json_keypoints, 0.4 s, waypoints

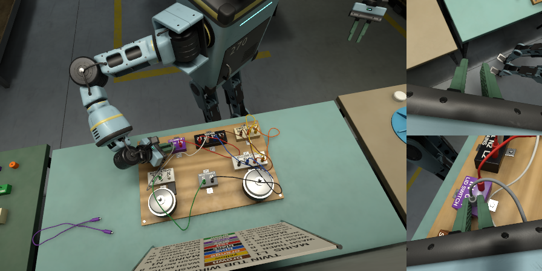R 122 -471 48, 6 77 -63, 100 -7 2, 12. L 378 344 229, 21 -53 -82, -93 -36 -1, 23. Base. Camera 546 -642 916, -37 30 -88, 70 71 -5
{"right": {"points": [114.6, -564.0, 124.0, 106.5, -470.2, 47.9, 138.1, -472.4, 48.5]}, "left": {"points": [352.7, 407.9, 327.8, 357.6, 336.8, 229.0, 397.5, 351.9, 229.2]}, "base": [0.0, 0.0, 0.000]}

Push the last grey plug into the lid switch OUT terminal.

{"right": {"points": [113.7, -562.6, 126.1, 97.9, -469.9, 47.9, 144.5, -473.2, 48.5]}, "left": {"points": [353.0, 406.3, 328.8, 358.0, 335.3, 229.9, 397.9, 350.5, 230.2]}}
